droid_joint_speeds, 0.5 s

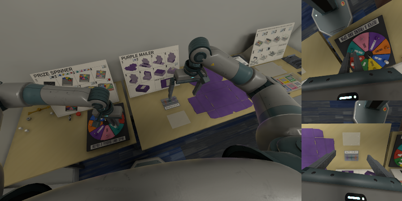R joints 53 46 -49 130 -103 115 -107, 462 -243 1019, 0 0 -100, 0 100 0, 128. L joints 76 37 -105 130 66 -80 85, 410 146 891, -1 1 -100, 20 98 0, 14. Torso joints 805. Base. Camera 125 -12 1518, 55 -9 -83, -17 -99 0

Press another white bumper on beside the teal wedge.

[0.00, 0.00, 0.00, 0.00, 0.00, 0.00, 0.00, 0.00, -0.07, 0.00, -0.04, -0.02, -0.11, 0.03, 0.00, 1.00, 0.000, 0.000, 0.000, 0.000]
